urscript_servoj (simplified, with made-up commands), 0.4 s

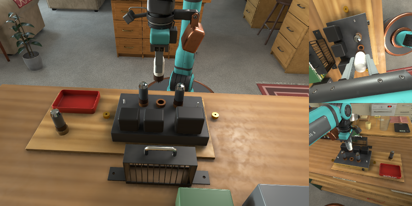R joints 6 -5 93 0 92 -106, 597 -55 217, 0 1 -100, -98 -17 0, 30. Base. Camera 1117 36 547, -72 -14 -68, -21 98 2
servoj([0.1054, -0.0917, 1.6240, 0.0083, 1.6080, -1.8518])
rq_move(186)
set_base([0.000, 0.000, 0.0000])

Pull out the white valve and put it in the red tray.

servoj([0.2750, -0.0470, 1.5697, 0.0057, 1.6206, -2.0218])
rq_move(255)
set_base([0.000, 0.000, -0.0001])
